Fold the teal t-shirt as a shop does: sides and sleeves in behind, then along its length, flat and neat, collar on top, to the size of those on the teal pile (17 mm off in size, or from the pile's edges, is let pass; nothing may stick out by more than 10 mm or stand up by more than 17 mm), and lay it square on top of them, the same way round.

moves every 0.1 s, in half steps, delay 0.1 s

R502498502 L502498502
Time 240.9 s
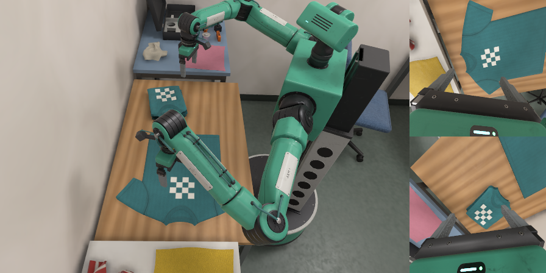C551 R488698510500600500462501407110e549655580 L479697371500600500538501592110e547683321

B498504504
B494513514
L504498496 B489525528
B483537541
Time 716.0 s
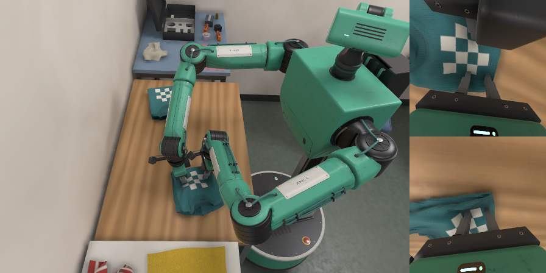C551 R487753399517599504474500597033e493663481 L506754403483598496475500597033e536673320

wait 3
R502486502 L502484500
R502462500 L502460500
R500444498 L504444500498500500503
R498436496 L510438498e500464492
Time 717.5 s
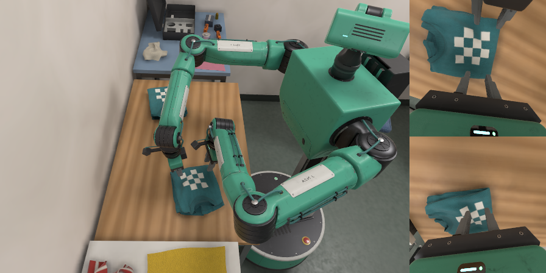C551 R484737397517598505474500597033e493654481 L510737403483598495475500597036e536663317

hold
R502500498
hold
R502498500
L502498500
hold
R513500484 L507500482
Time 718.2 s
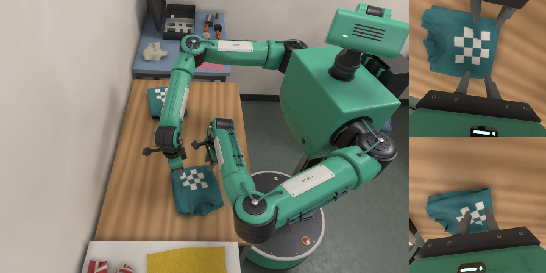C551 R484737396517598505474500597033e493655481 L510737403483598495475500597036e536663317

R532502455 L516502449
R546508434 L520506429
R546512434e508508438 L520512429
R534518451 L516518447
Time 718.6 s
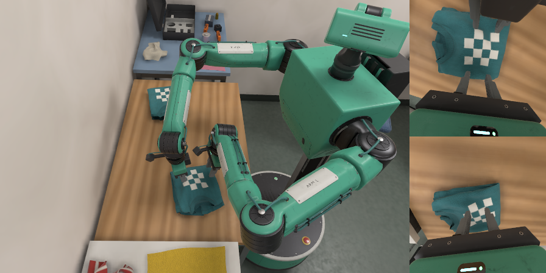C551 R489738389517598505474500597033e493656474 L512738394483598495475500597036e541663309

R523520469 L511522466
R514532486 L507530482500500500500
R508544496 L504542492e506520494
R504550500 L502550500e498526506
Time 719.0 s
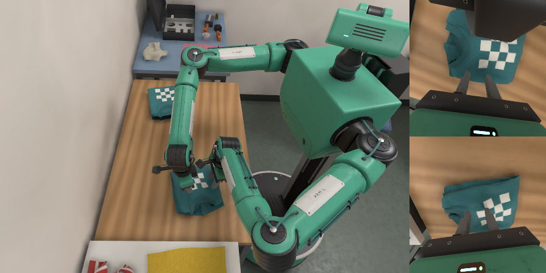C551 R494743381517598505474500597033e495658466 L515743386483598496475500597036e546666302

R502546502 L500548502e496524508
R500536502 L500536502e498522506
R502524502 L502524502500500500497
R502514502 L502510502
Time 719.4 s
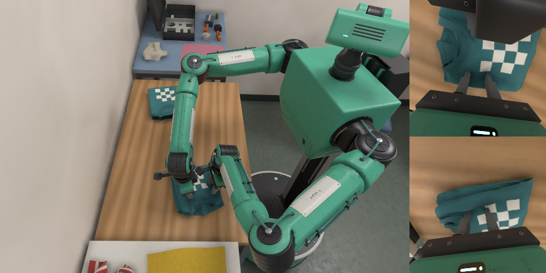C551 R495752380517598505474500597033e495664464 L515753385483598495475500597036e546670303

R502514502
R502498502 L500488500
R502470502 L502458500
R496452502498500498500 L498444500500500498500
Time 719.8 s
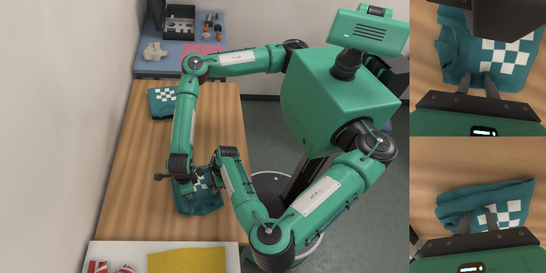C551 R495752380516599505474499597033e495664464 L515753385483598495475500597033e546671303

R488444502498500498500 L492454498500500498503
R470450505500500498500 L480472493502500496500
R444460508502500496500 L459484483502500494500
R430468506 L449490480502500494500e500490500
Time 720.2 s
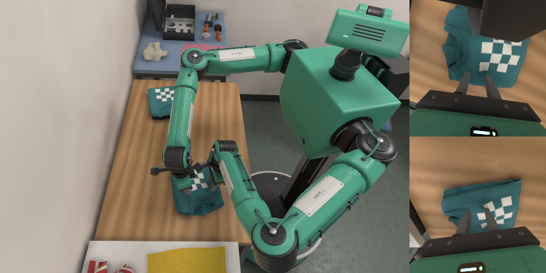C551 R491742381518598505474500597033e495659466 L512744384485599496475500597036e547666301

R432476506500500496500 L451492482502500494500e498492502
R454484506 L466504487502500494500e498500502
R480492505 L486528494e496516506
R496494500 L498544500
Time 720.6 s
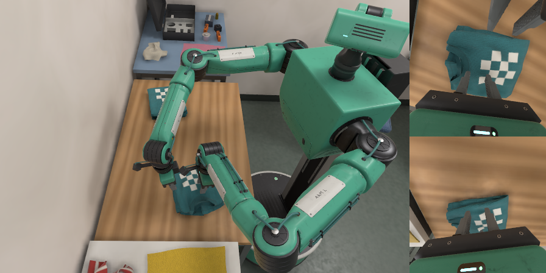C551 R478738382521598505475500597033e495659465 L503743380490599498475500597036e547665301

L502546502
L500534502
L502524502500500500497
L502512500
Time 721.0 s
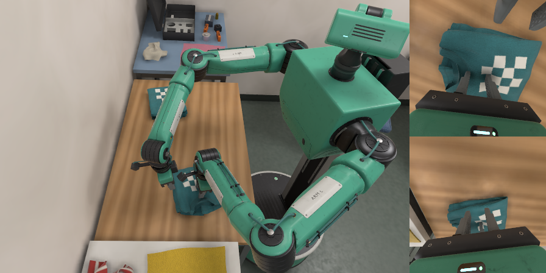C551 R477737382520598505474500597033e495659464 L502752380490599498475500597036e546670302

hold
L502502500
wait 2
L502502500498500500503
hold
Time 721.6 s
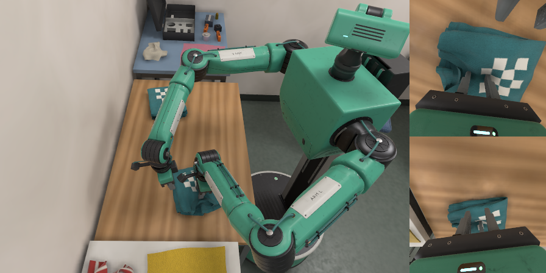C551 R477737382520598505474500597033e495659464 L502754380490599498475499597033e546671303

hold
L502502502500500500497
hold
R502498504
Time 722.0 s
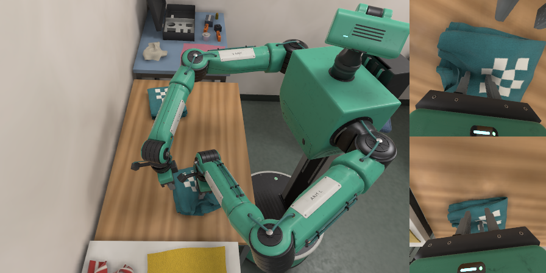C551 R477737382520598505474500597033e495659464 L502754380490599498475500597034e546671303

hold
hold
hold
hold
L502502500500498500503
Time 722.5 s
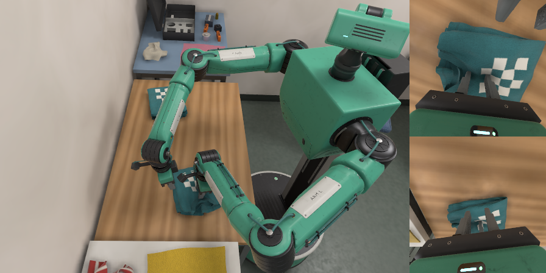C551 R478737382520598505474500597033e495659465 L502754380490599498475500597033e546671303

R500500502
L502502500498500500497
L502492500
L502464500
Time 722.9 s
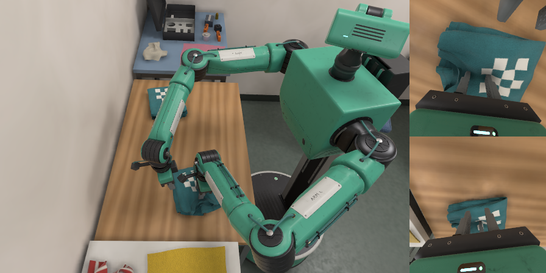C551 R477737382520598505474500597033e495659465 L502754380489599498475499597033e546671303

R502498504 L502444504
R500496508 L496450514e490470508
R499496518 L491470532
R493498532 L480484557500500500503
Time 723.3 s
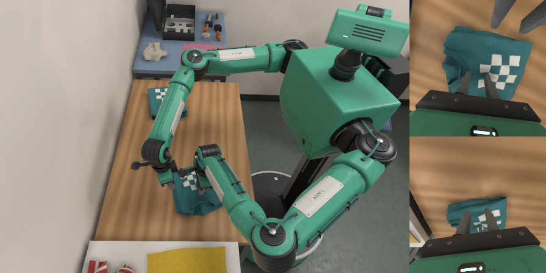C551 R477737382520598505474500597033e495659465 L502745381490599497475500597033e546666303

R489500542 L475490575
R489498542 L473492575
R495498532 L478500561
R499498516 L489522532e481512535
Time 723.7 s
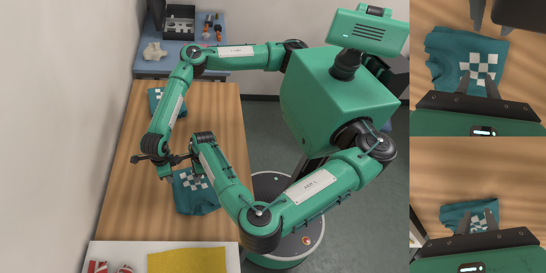C551 R475737390520598505474500597033e494658472 L497743394490599498475500597036e538666314

L498542510
R502498500 L502546500
L502538500
L502526500500500500497
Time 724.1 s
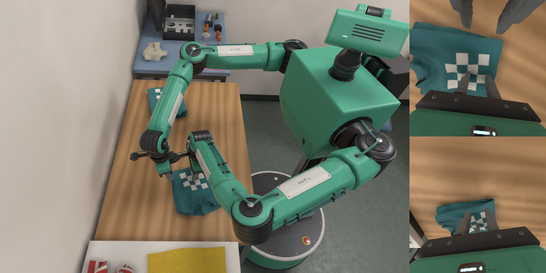C551 R475737392520598505474500597033e493658474 L495750399490599497475500597036e536670319

L502514500
L502508500
L502496500
L502472500
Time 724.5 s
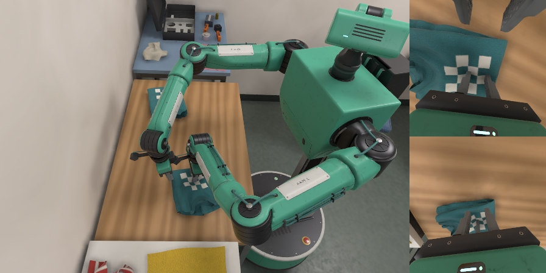C551 R475737392520598505474500597033e493658474 L495753398490599497475500597033e536672319

R502498502500500500503 L502454502500500500504
R502498502500500502500 L504448504
R504496508500500504503 L508456508500500500503e498476500
R505498518498500506500 L517462515e496480504
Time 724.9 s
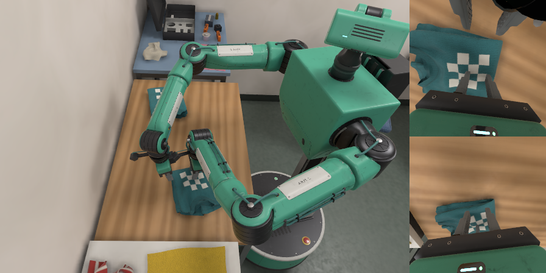C551 R475737392520598505474500597036e493658474 L495746399490599497475500597037e536668318

R507498528498500508503 L523468527500500500503e492484512
R511500542498500508500 L533474541e487488524
R514496550498500508503 L540476551500500500503
R516498559498500508500 L548484558
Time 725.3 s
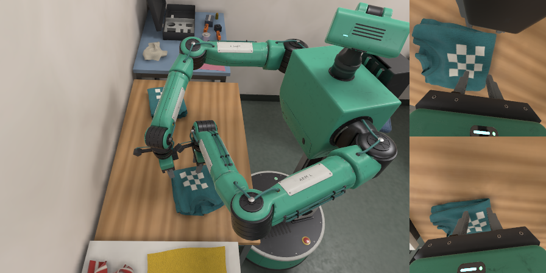C551 R476737397515599504474500597042e493655480 L499739404490599497475500597042e534664321

R516496553498500506500 L544488553
R511498532 L527496529
L508498508
R502500498500500500500
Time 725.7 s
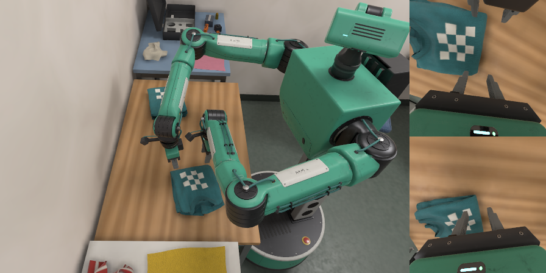C551 R479737407511599503474500597045e493653491 L507737414490599497475500597045e532664327

hold
R502498500
R506496488 L510498488
R514498451 L520498453502500500500
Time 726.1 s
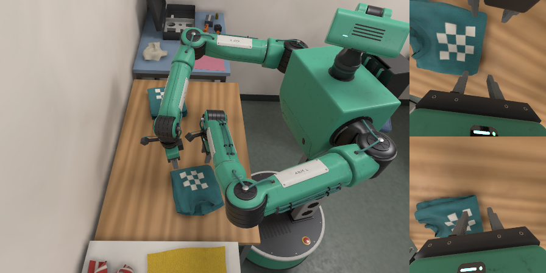C551 R479737407511599503474500597045e493653492 L507737414490599497475500597045e532664327

R525500419500500502500e499506422 L531500423504500498500
R531500405e503504412 L535500411
R529500411 L535500415504500498500
R525502419 L531502423504500498500e553496420
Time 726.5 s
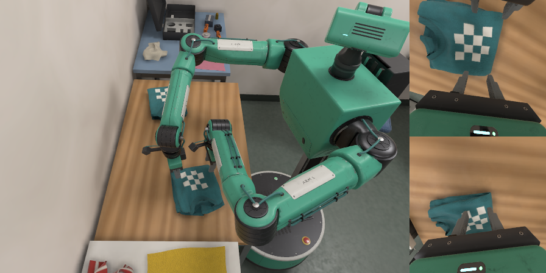C551 R482737393510599503474500597045e493653479 L512737401491600499475498597045e538664314

R523502421 L527504427504500498500
R523504423498500502500 L526504433502500498500
R523504425 L524506435502500496500
R523504427 L522506437504500496500
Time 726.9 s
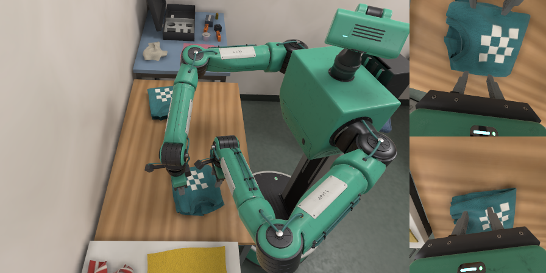C551 R487738376510599503475500597045e495656463 L518738385492600502475496597045e549663298

R522512431 L520514441
R520530433 L518528445e547510460
R516540447 L515538457e533514475
R509536474 L507536478498500500500e512512494
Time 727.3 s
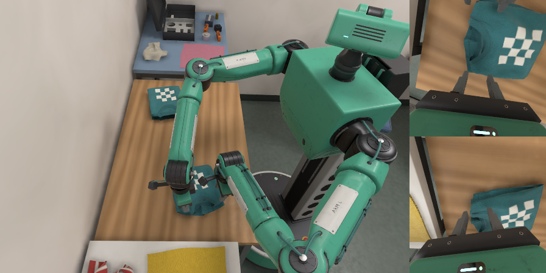C551 R491742361509600503474500597045e500660448 L522742372493600504475495597045e561665288

R502526496 L502528496496500500500e496512504
R500522504 L500522504494500498500
R502524504 L502524504494500498500
R502524502500500502500 L502524500494500498500
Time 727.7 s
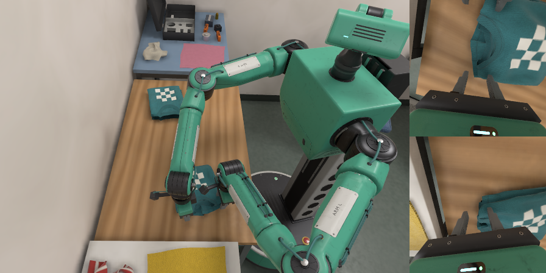C551 R492749357509600502474500597045e502665444 L523749369494600502475497597045e561667287

R502520502 L502520500
R502510502 L500510502
hold
R502500502
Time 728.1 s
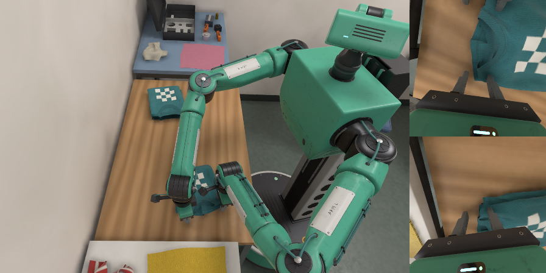C551 R492753357509600503474499597045e503667443 L523753368495600499475500597045e560670289

L502498502
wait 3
L500498504
hold
hold
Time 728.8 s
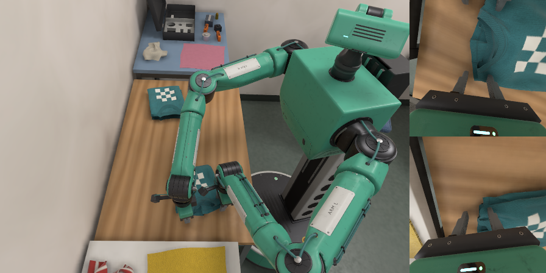C551 R492753357508600503474499597045e503667443 L523753369495600499475500597045e560670289

L502498502
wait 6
R500500506494500498491 L500498504496500500492
R498498510488500496483 L500498508492500498485
R498498514484500495500 L498496512492500498500
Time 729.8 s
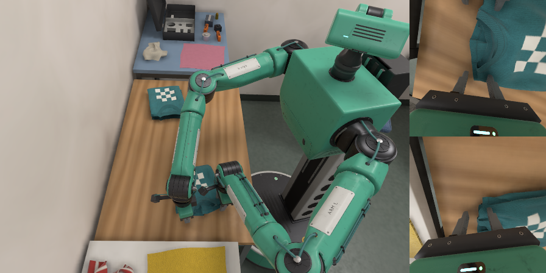C551 R492753357509600502474501597036e502667444 L523753369495600498475500597043e559670289

R498498514484500497493 L498498510492500498493
R498500512488500496500 L498498508
R500500510490500496492 L498498508496500498493
R500500510492500498500 L498498510496500498500
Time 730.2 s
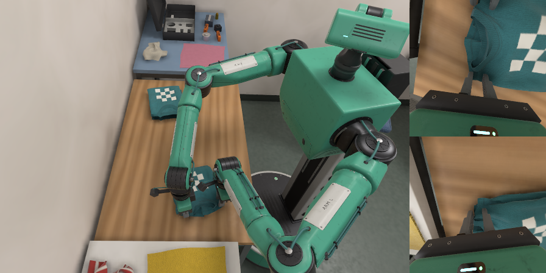C551 R492752359511599492475511596021e499668451 L522753371496600493475506597023e556669292

R500500510494500498500 L500498510494500500500
L500498506496500500500
R500502504498500500500
hold
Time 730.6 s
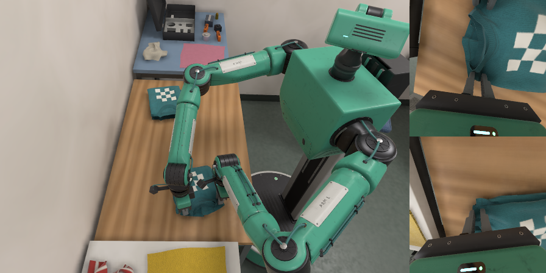C551 R491752361513598488475515596013e498669455 L522752372497599490475509596016e553669295

hold
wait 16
R500502506506500502496 L500500506504500502494
R500502510510500504493 L500500508508500502492
R500502510514500504495 L500500508508500502493
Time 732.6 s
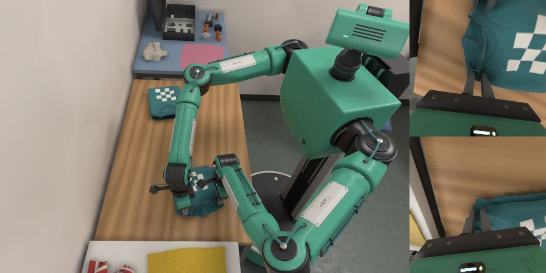C551 R491752361512599489475514596009e498668455 L522753372497600491475508597014e553669295

R500502508514500504500 L500500508508500502495
R500502506514500504500 L500500506508500502500
R500500506514500504500 L502498504508500502500
R500494504516500503490 L502492502508500504500
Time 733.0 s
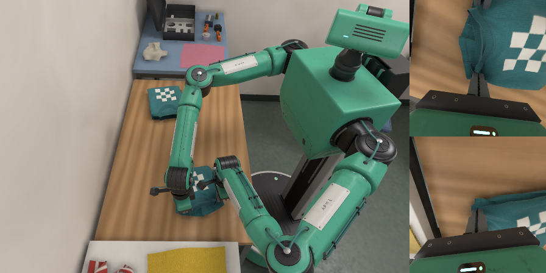C551 R491752362510599498474504597003e500667450 L522753373496600497475501597002e555671293

R500490504516500503500 L502488502510500504500
R498486502514500506500 L500484502514500504500
R498484502512500506500 L502484502514500504500
R500488502508500504500 L502488502
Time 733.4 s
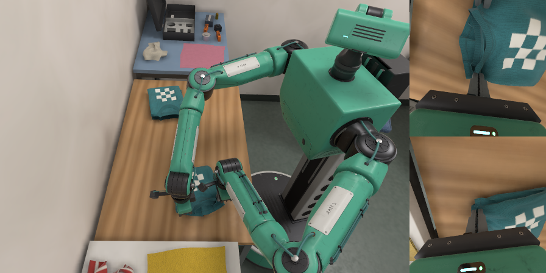C551 R491751362507599509474493596003e502665444 L522751373493600505475494597002e559671289

R502494504
hold
R500498504
hold
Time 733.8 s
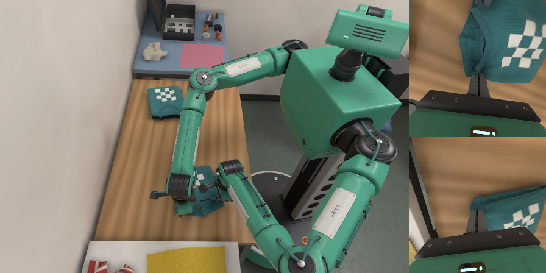C551 R490750362506599512474490596003e503664442 L522749373492599508475490596002e561671287

L502498502502500500500e500496500
R502498502502500500500 L502500500
R502498502504500500500 L502500500504500502500
R502498500506500502500 L502500498506500502500
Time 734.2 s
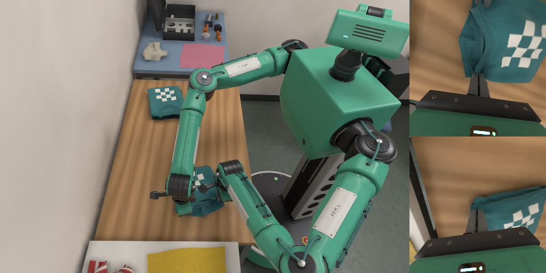C551 R490750362506599513474489596003e503664442 L522749373492599509475489596002e562670287

R502498498508500502500 L502498496508500502500
R502496498508500504500 L502496496508500502500
R500496498508500504500 L504496496508500502500
R500496498508500504500 L502496496510500504500
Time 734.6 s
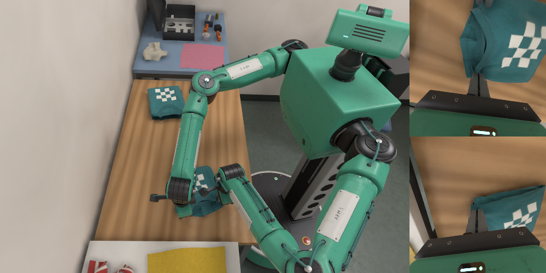C551 R491750361505598518475484595003e505664438 L522750372491599514475484596002e565671284

R502498500510500502500 L502498496510500504500
R502498500508500502500 L502498496508500502500
R502498500508500502500 L504498496508500502500
R500496500506500502500 L502496498506500502500
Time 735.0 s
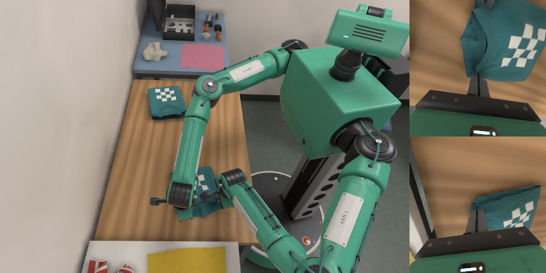C551 R491749360503597524475478594003e507665434 L522749371489597520476477594002e570671281

R502496500504500502500 L502498500504500502500
R500498502502500502500
L502498502
hold
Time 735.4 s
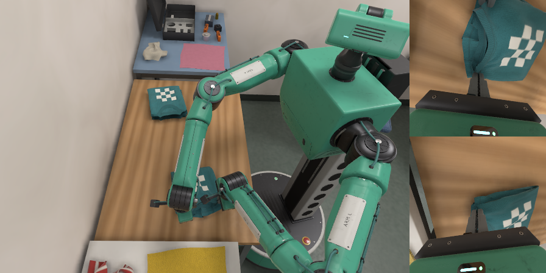C551 R490749360502596527475474593003e509665431 L522749370488596524476474593002e572672280

hold
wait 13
R502502502506500502500 L502502502506500502500
R502504500510500504515 L504506502510500502516
L504504500508500502500
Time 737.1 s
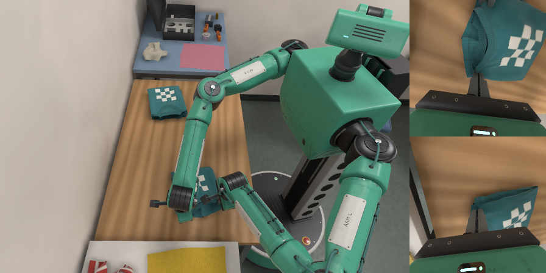C551 R490750360502596528475473593003e510666430 L522749370488596525476473593002e573672279

R502500502504500502500 L502500500
hold
R502498502498500500500 L500498502
R504498494490500496500 L504498494492500498500
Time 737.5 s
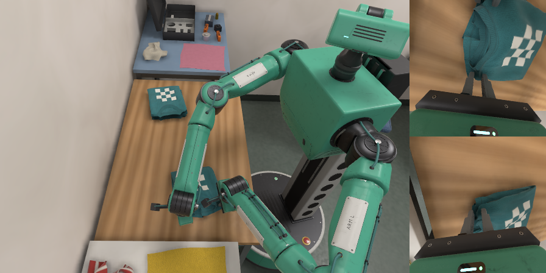C551 R490750360501595532476469592018e512667428 L523750369487595528476469592018e575673278

R506498486482500495500 L507498484482500497500
R505498484478500495500 L507500482476500495500
R506498488476500495500 L505500484476500493500e469484517
R506504492478500495500 L504504488478500493500e465486521
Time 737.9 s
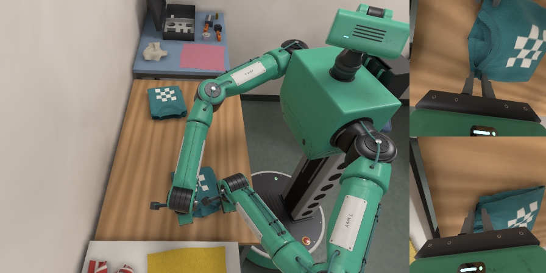C551 R491750357503597522475479595018e509666431 L523750367489598519475479595018e573671280

R504508494478500495500 L504506490478500495500e467492521
R504512496482500495500 L504512494482500497500e471500521
R502514498486500496500 L502514498486500496500e475504519
R502510500492500498500 L502510500492500498500e482504515
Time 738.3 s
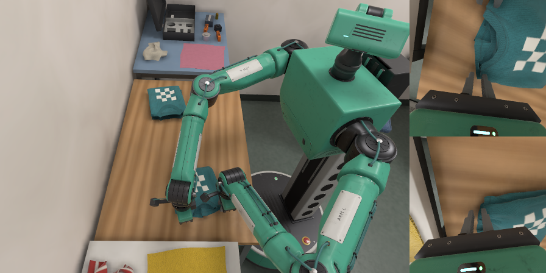C551 R491752355507599508474495597018e505667438 L524752364493600504475494597018e566669284

R502500502 L502500502
R502486502 L502484502
R502472502 L502470502
R500462502 L500462502
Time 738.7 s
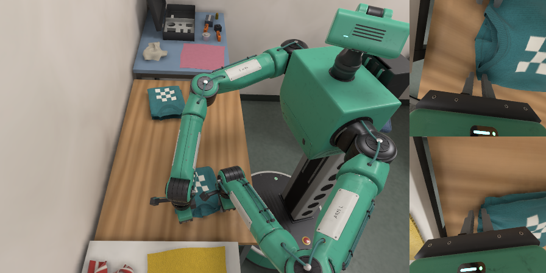C551 R492752355508600504474498597018e504668440 L524752364494600501475498597018e565669285

R500458504500500500506 L502460502500500500506
R498458504502500500500 L504460504502500500500
R498458502506500502506 L506460502504500502510
R496460502506500502500 L508460500506500502500
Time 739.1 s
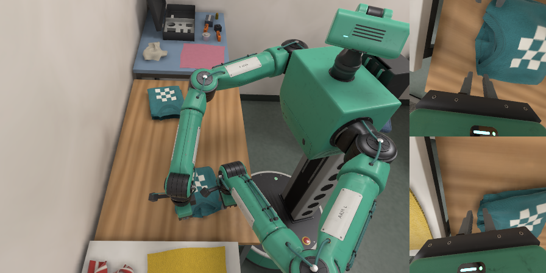C551 R491744355508600505474497597024e503663441 L524744365494600501475497597024e566666284

R492464502506500502500 L510464500506500502500
R492476504 L506478502
R498490504502500500500 L502490502
hold
